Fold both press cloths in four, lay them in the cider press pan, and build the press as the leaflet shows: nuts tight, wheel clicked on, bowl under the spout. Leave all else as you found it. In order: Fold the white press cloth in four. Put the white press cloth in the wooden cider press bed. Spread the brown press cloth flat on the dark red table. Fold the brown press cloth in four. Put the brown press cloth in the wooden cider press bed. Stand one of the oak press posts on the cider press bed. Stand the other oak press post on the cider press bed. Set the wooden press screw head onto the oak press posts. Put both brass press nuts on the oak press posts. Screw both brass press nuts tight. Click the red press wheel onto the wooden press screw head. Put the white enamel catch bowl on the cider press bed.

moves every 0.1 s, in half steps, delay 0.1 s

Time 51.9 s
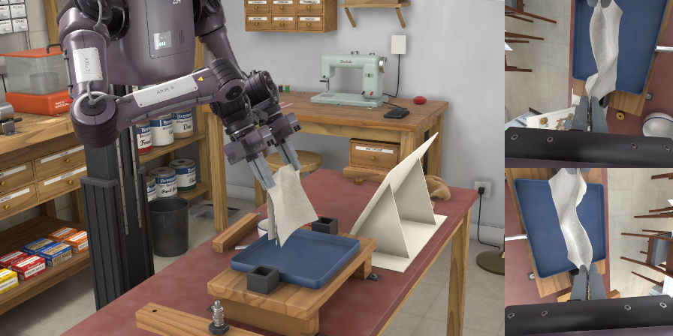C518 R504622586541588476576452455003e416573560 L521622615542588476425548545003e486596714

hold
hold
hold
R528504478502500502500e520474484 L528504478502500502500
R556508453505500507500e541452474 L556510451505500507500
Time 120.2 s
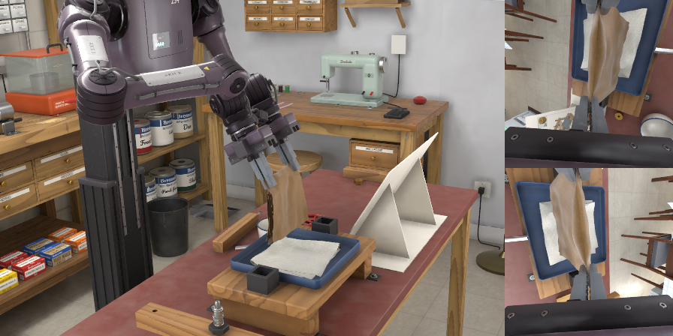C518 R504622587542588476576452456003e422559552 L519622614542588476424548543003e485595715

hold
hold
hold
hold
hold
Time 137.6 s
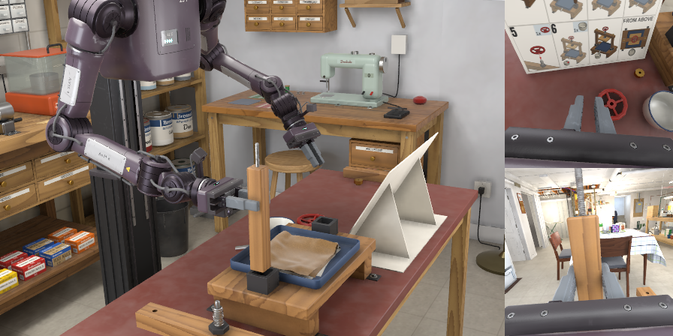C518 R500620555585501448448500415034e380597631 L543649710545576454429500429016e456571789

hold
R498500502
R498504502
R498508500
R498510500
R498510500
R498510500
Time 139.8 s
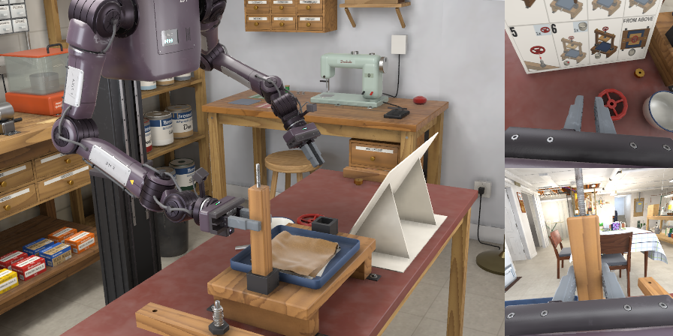C518 R501631555586500448448500414034e384598630 L543649710545576454429500429016e456571789

hold
R496508499
hold
hold
R498500500500500500500
hold
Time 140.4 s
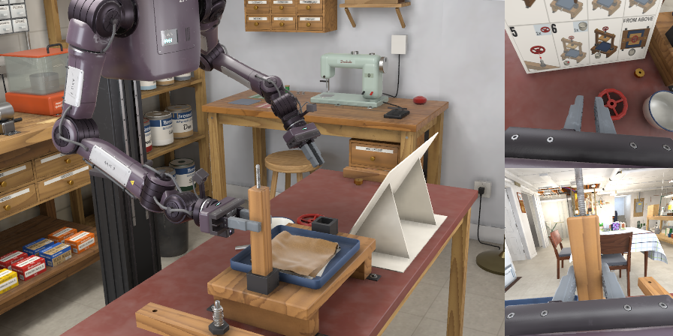C518 R501631555586500448448500414034e384598630 L543649711545576454429500429016e456571789

hold
hold
R498498500
R498498500
hold
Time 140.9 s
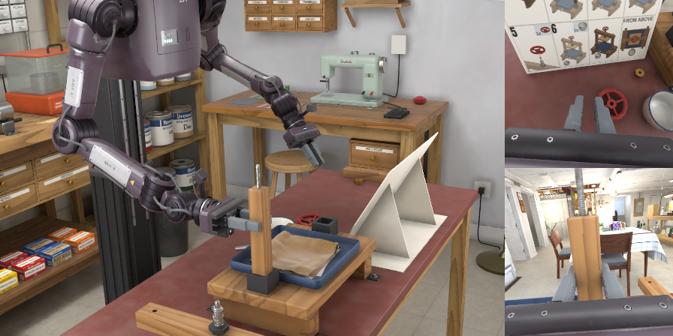C518 R501631555586500448448500414034e384598630 L543649710545576454429500429016e456571789

hold
hold
hold
hold
hold
hold
R498498500500500500522
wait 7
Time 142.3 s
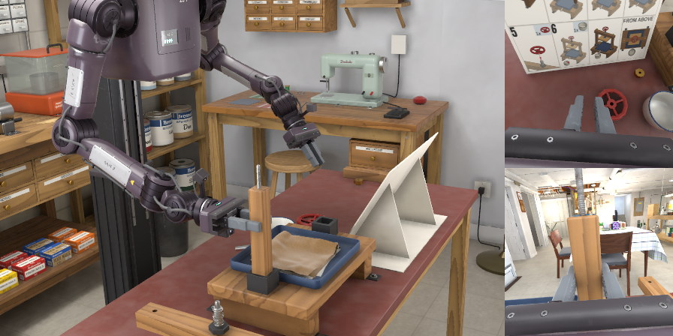C518 R501631555586501448448500414034e384598630 L543649710545576454429500429016e456571789

hold
hold
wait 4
R496500501500500502500
hold
R496500499
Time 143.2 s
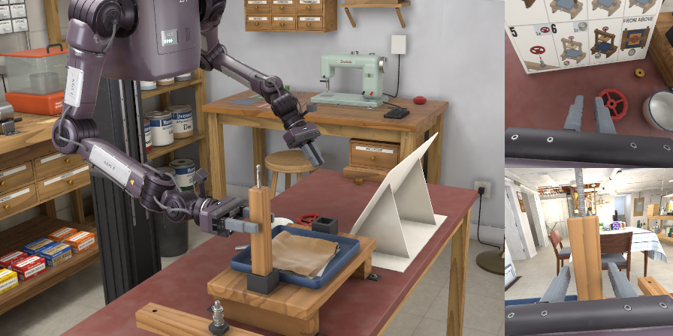C518 R501631555586501448448499414056e384598630 L543649710545576454429500429016e456571789

hold
hold
R469498518 L517520516516486500505
R441498536 L534542530531472499511
R431500544501500504500 L538546533537468498500
R437500543504500509500 L537544535539466499516
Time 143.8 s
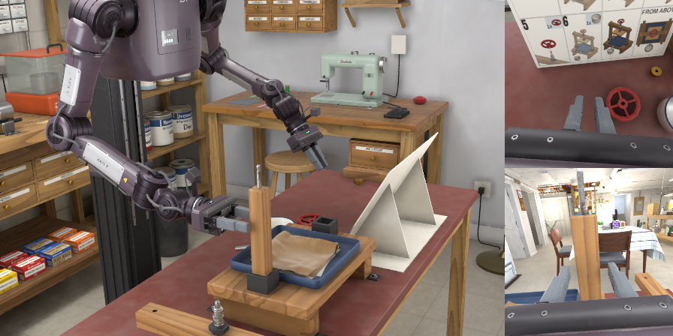C518 R494631558586501448448499414056e378596634 L547654714550581468437509423016e458575786

R446512541511496523500 L537542537537466498500
R451526542516492537500 L538538541537468500506
R451530544519490543500 L538528548532472505500
R451530544521490544500 L540518550522480513506
R453528543519492541500 L536512549507492524500
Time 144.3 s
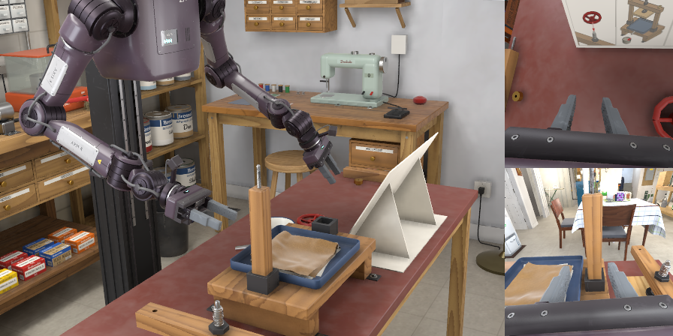C518 R479636570584530454453496412056e360587638 L559665725552585512461536415038e469585776

R456526541516492538500 L534504551492500533507
R453526543518490539500 L532500559487502540500
R451528544519490541500 L536494568483504545505
R451530544521492544500 L536490566483506545500
R449530546520492546500 L532490559484506542500
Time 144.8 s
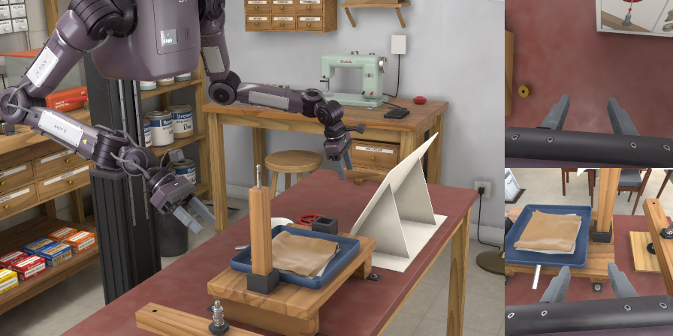C518 R466643583568567470463496407056e351579635 L569666741521597509453518413056e474595754

R446528549520490546500 L523490542489504528500
R444526549521490544500 L508490518495500511500
R454518532515494532500
R477506511507496514500 L496496501500500500500
R495502503
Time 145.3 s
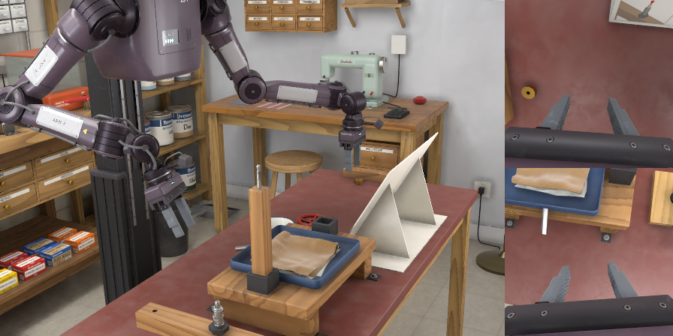C518 R453650594538592488471499404056e351579629 L574664749500600500449500414056e491592746

hold
L500498500
hold
hold
hold
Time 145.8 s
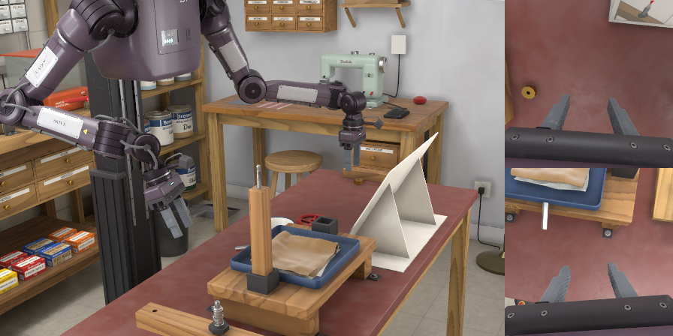C518 R452651595536592489472500404056e352580628 L574664749500600499449500414056e492592746

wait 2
B501503500
B503512500
L500498502 B505525500
B508536500
B510544500
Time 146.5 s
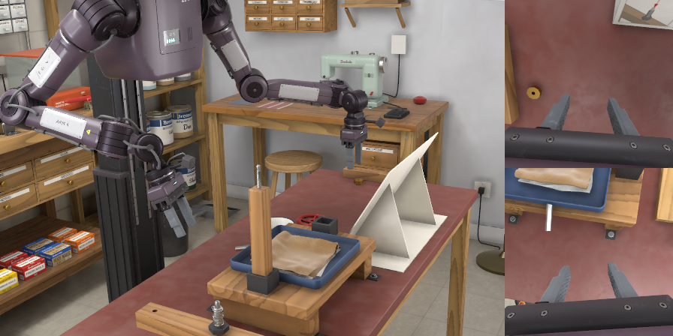C518 R455651598537592490472501404056e356580632 L577663752500600500449500414056e495592750

B512551500
B512555500
B512555500
B512552500
B511547501
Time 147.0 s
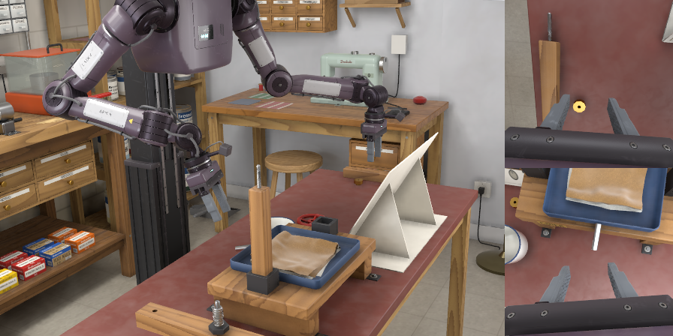C518 R476651620536593489472500404056e376580653 L598664774500600499449499414056e515592771

B509540501
B507530500
R495500497500500500500 B504519499
B502508500
hold
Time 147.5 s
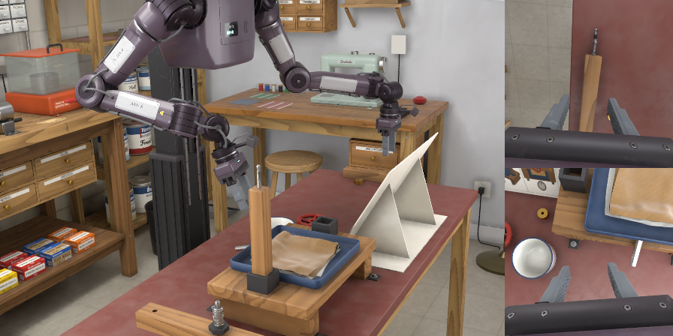C518 R491651635536593489472499404056e389580668 L612665790500600499449499414056e529592786

R495500497
R498500500
hold
hold
L500500502
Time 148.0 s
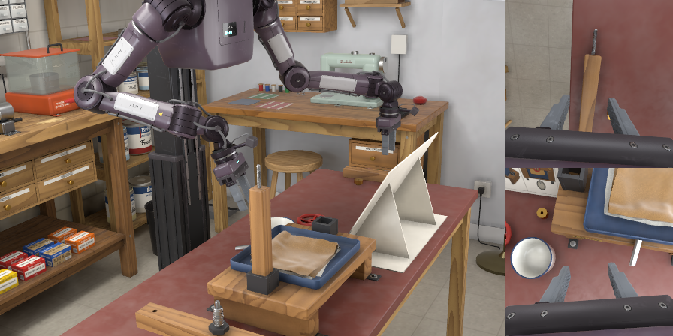C518 R490651634536593489472500404056e390580668 L612664789500600500449500414056e529592786

hold
hold
L494520501
L490546500
L489556502
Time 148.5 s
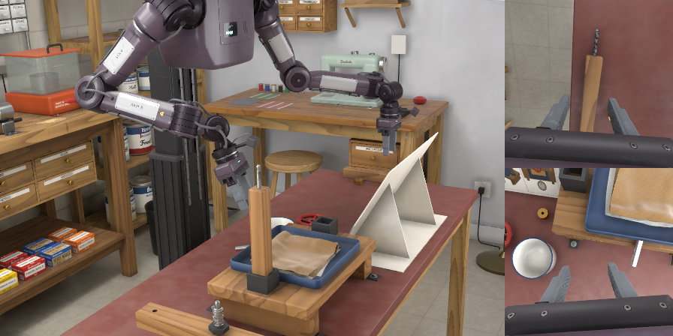C518 R490651635536593489472500404056e390580668 L612666789500600500449500414056e530592787

L491550502500498498500
L494528501
hold
hold
L496498499
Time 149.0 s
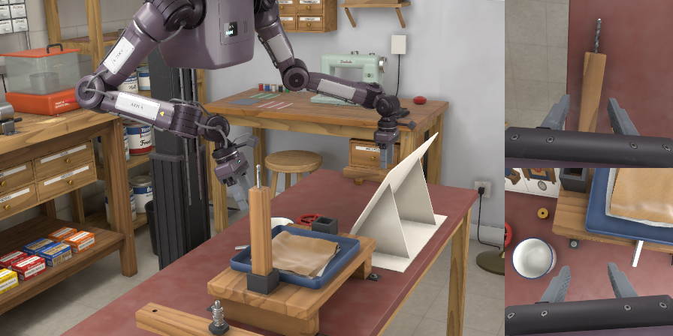C518 R490651635536593489472500404056e390580668 L610677790500600500450500414056e529591790

hold
L498500500
hold
hold
L496498499
hold
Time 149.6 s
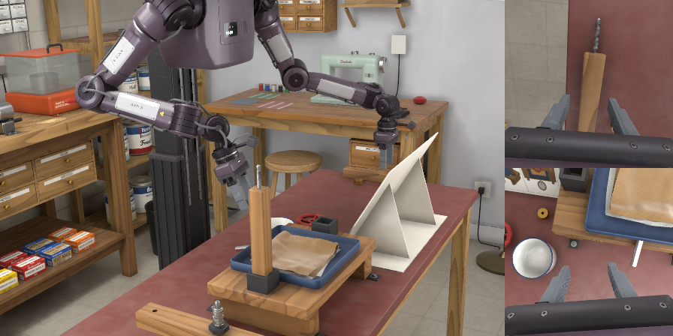C518 R490651635536593489472500404056e390580668 L610677790500600500450500414056e529592790

hold
L497520497500502500500
L495542495
L495548497
L498542500
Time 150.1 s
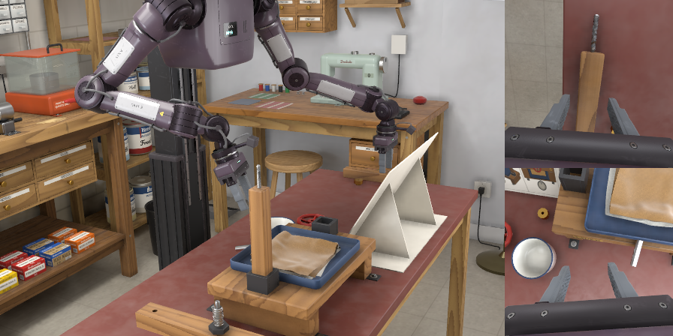C518 R490651635536593489472500404056e390580668 L609682789500600500449500414056e530591790

L498534500
L498524500
L498512500
hold
hold
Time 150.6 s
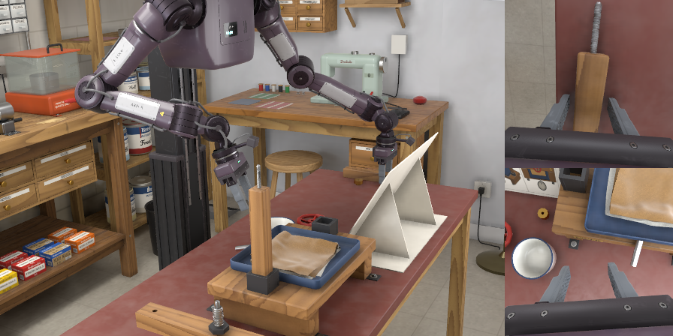C518 R490651635536593489472500404056e390580668 L609691789500600500449500414056e534589789

L496498501500500500460
L496498499500500500460
L498498500500500500460
hold
L498498500500500500460
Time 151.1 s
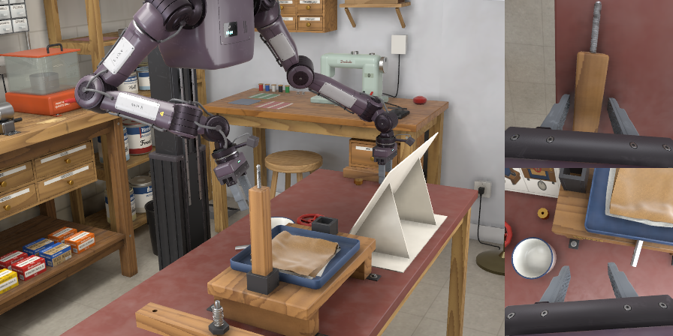C518 R490651635536593489472500404056e390580668 L609691789500600500449500414049e534589789

L498498500500500500465
hold
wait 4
L498466498
L497434493500500498500
L500418482496500491500
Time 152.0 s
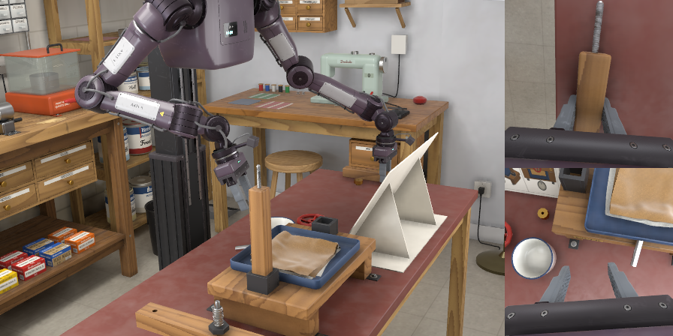C518 R490651635536593489472500404056e390580668 L609688788500600500449500414034e533590789

L502416464488502481500
L506414446482500471500
L509414432477500464500
L509414426476500460500
L506414428476500460500
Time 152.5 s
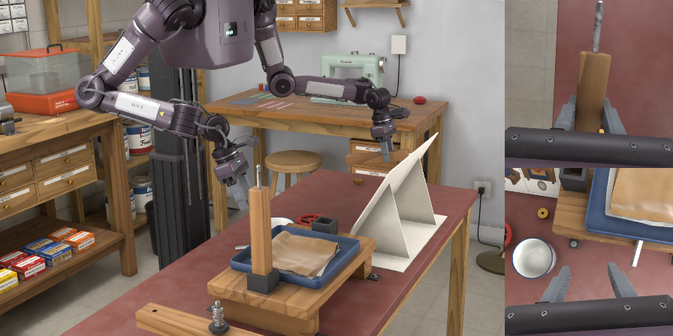C518 R490651635536593489472500404056e390580668 L611665777522597487449500414034e516597787

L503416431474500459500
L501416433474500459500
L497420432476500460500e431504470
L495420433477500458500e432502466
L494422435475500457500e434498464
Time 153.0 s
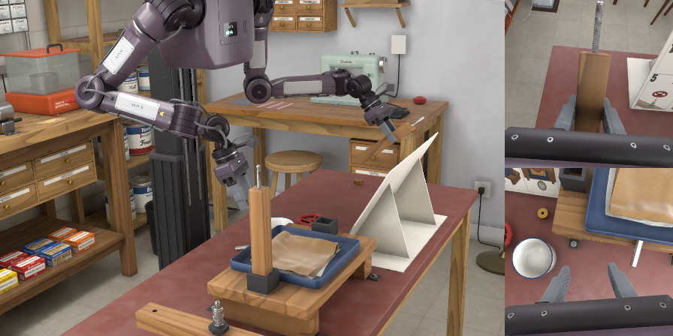C518 R490651635536593489472500404056e390580668 L612643757556576467449500414034e496600780

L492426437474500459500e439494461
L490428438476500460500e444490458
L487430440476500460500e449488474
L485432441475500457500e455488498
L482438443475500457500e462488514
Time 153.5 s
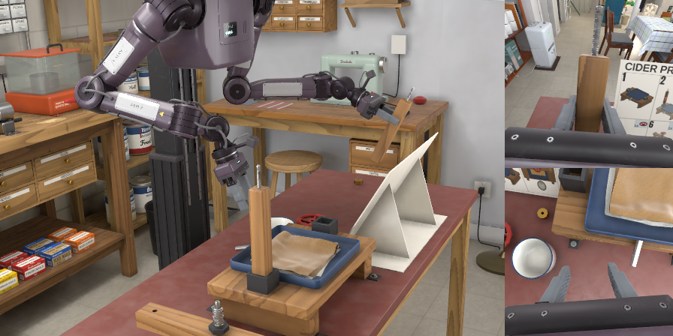C518 R490651634536593489472500404056e390580668 L610622739579539453449500414034e479598771

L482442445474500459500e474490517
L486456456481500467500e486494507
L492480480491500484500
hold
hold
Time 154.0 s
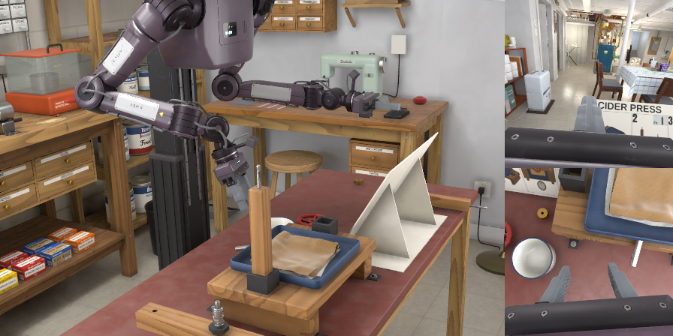C518 R490651634536593489472500404056e390580668 L606609727586504450450500414000e472596773

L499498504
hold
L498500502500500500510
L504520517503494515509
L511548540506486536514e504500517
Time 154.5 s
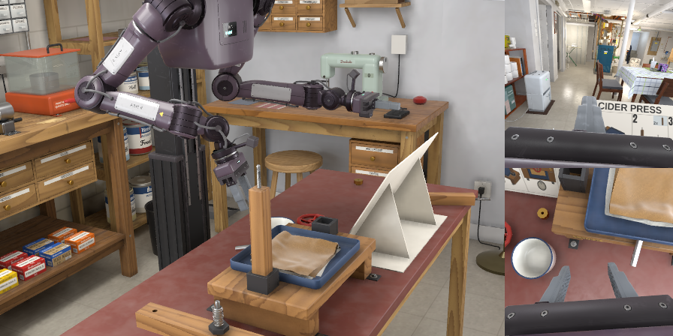C518 R490651634536593489472500404056e390580668 L606609727586504450449500414000e472596773

L515562553508482547500e513502524
L514564556509482549515
L514564556509482549500
L512566556509482551507
L510564556509482551500
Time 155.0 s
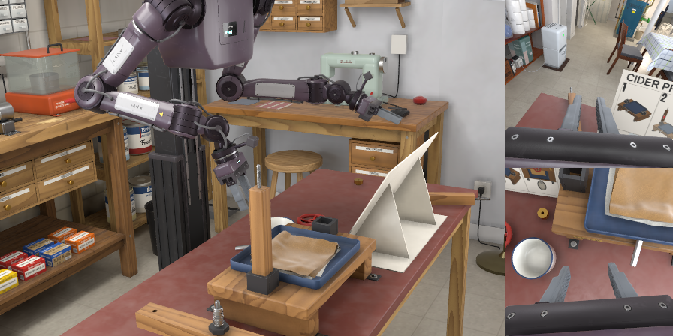C518 R490651635536593489472500404056e390580668 L610625740583543465466489407021e477597776

L508562555509480549507
L506562555509482549500
L506560557509482549507
L506558557509482549500
L504560554509482551507
